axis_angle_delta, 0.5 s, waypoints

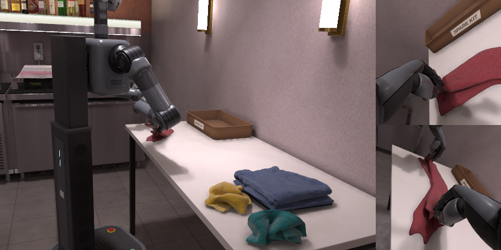R 378 13 852, 2 1 -100, 89 46 2, 0, tips 16 44 121, 24 56 124, 6 56 124, -13 51 121. L 538 260 855, 1 1 -100, -99 11 -1, 0, tips 16 -47 121, 24 -57 124, 6 -55 124, -13 -51 121. Base. Camera -701 -1486 1367, 64 73 -25, 76 -65 4

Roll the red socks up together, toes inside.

right position: -1.4 0.4 -2.1; rotation: -0.05 0.45 0.89 0.1; gripper: 0.1; thumb: 0.5 2.6 -1.4; index: -0.1 -1.8 -0.8; middle: 0.0 -0.9 -0.4; ring: 0.0 0.0 0.0
left position: -1.8 0.6 -2.1; rotation: 0.68 0.41 0.61 0.3; thumb: 0.5 -2.4 -1.3; index: -0.2 1.8 -0.8; middle: 0.0 0.9 -0.4; ring: 0.0 -0.1 0.0
base: 0.0 0.0 0.0
